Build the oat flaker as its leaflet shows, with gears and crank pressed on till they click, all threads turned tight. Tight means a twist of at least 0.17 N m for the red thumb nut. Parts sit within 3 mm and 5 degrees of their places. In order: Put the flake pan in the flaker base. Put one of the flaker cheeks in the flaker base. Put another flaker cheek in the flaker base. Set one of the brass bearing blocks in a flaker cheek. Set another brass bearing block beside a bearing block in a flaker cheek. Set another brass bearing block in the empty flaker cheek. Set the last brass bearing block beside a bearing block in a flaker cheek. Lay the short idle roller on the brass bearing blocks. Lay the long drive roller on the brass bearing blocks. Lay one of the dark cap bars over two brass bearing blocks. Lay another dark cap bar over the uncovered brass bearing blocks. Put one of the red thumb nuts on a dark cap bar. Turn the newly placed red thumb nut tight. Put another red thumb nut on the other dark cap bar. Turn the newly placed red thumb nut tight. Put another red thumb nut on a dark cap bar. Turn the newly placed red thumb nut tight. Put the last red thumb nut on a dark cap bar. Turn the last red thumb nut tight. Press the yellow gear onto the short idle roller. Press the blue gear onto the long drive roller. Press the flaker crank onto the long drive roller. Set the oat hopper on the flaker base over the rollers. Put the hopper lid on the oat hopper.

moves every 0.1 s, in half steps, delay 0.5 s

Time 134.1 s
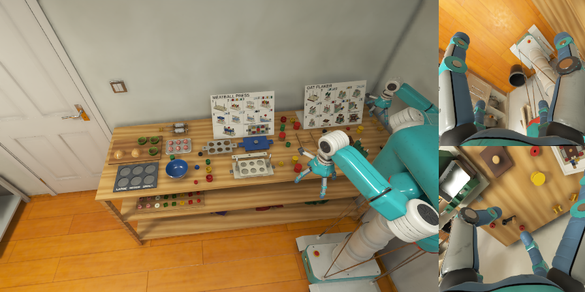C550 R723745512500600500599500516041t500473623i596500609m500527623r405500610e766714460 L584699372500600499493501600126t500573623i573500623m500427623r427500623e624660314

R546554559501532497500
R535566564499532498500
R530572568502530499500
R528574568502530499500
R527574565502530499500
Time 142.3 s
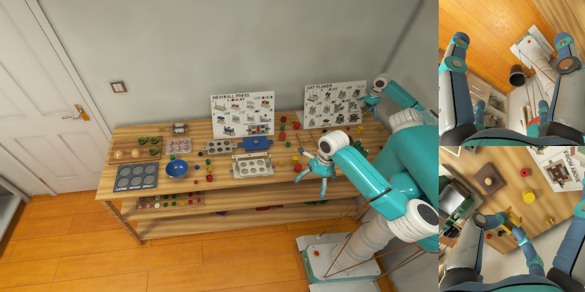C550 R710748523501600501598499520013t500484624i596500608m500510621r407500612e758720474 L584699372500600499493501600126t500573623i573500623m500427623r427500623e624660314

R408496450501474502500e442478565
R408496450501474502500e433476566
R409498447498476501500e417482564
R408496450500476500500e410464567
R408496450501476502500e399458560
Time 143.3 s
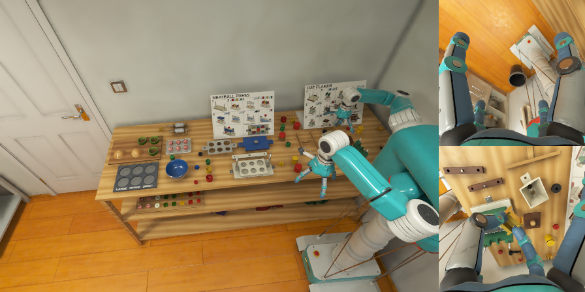C550 R660748495501600501578499563013t500484624i596500608m500510621r407500612e730710505 L584699372500600499493501600126t500573623i573500623m500427623r427500623e624660314

R417496452501476502500e394464502
R428496457500480500500e403480492
R428496457498480501500e407516482
R422498453498478501500e406548472
R419498450498478501500
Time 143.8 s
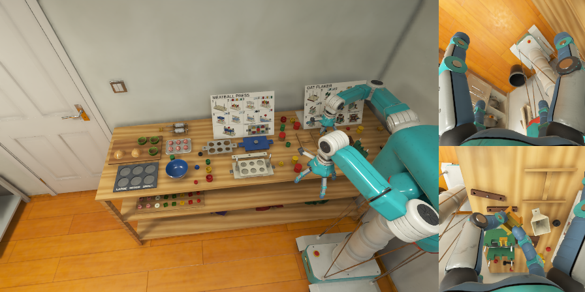C550 R635748481501600500561500579013t500484624i596500608m500510621r407500612e698702515 L584699372500600499493501600126t500573623i573500623m500427623r427500623e624660314

R422496453499478503500
R435496459501480502500
R454496470500486500500
R474496482498492501500e471498485
R489496494
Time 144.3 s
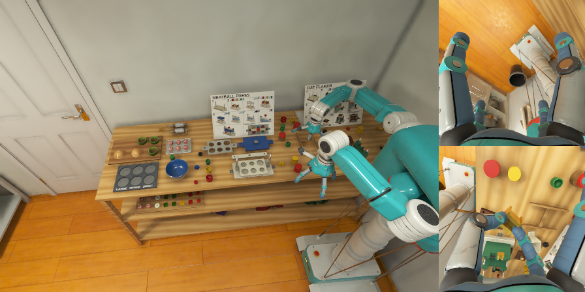C550 R613748469501600500544499590013t500484624i596500608m500510621r407500612e670701512 L584699372500600499493501600126t500573623i573500623m500427623r427500623e624660314

hold
hold
hold
B502500501
B510500504
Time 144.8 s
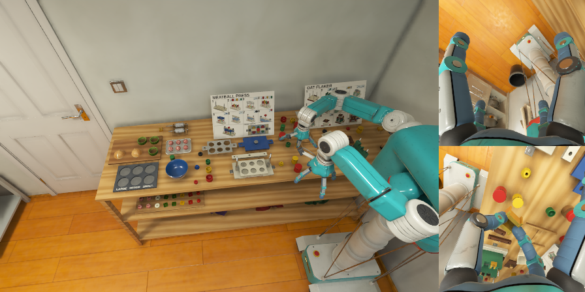C550 R597748459501600500529500596013t500484624i596500608m500510621r407500612e653708504 L584699372500600499493501600126t500573623i573500623m500427623r427500623e624660314

B522500510
B534501518
B545501523
B553501525
B559501527
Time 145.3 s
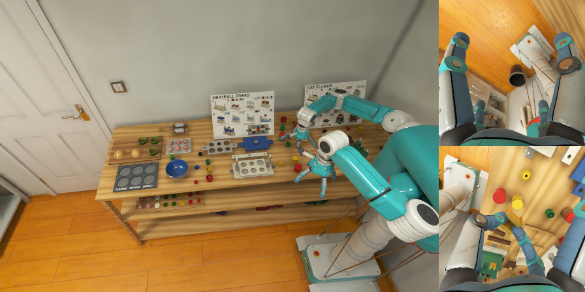C550 R596748459500600500529500596013t500484624i596500608m500510621r407500612e652707504 L584699372500600499493501600126t500573623i573500623m500427623r427500623e623660314

B562502525
R499498498 B561503524
B557504521
B551504514
R507494503 B542505505
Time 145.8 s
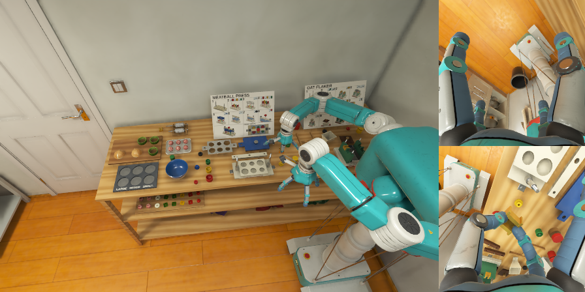C550 R570748451500600500523500597013t500484624i596500608m500510621r407500612e623707499 L563699362500600499486501599126t500573623i573500623m500427623r427500623e607660307

B531505498
R509494503 B518506488
B506507481
B500506484
B499505488
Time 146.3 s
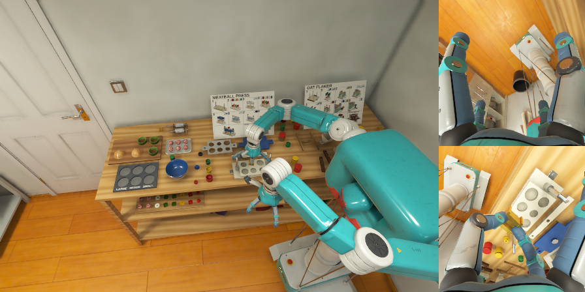C550 R529748432501600500511500599013t500484624i596500608m500510621r407500612e576708486 L532700344501600500475501597126t500573623i573500623m500427623r427500623e583660294

B500504482
L496500499 B500504473
L501498504 B500503465
B499502461
R504496501 B499500455
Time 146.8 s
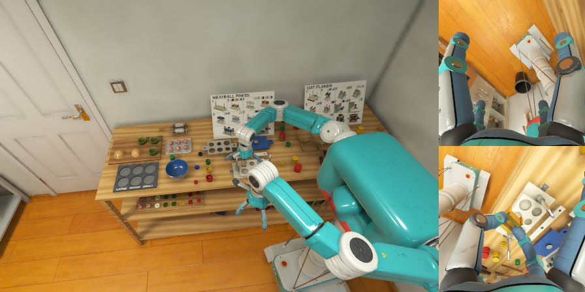C550 R523748432500600500512500599013t500484624i596500608m500510621r407500612e570707485 L525699343500600499476501597126t500573623i573500623m500427623r427500623e574660293

R503498501 B499499450
B499497443
R501498502 L500498504 B499496437
B499494433
B499491429
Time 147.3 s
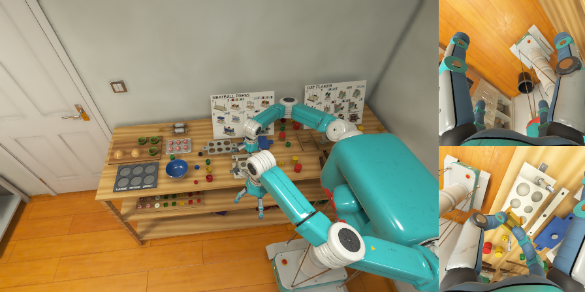C550 R532748443500600500523500597013t500484624i596500608m500510621r407500612e584707490 L525699355500600499487501599126t500573623i573500623m500427623r427500623e568660299

B499489425
B499487422
R501498502 B499485421
L502498499 B500482420
B500479418
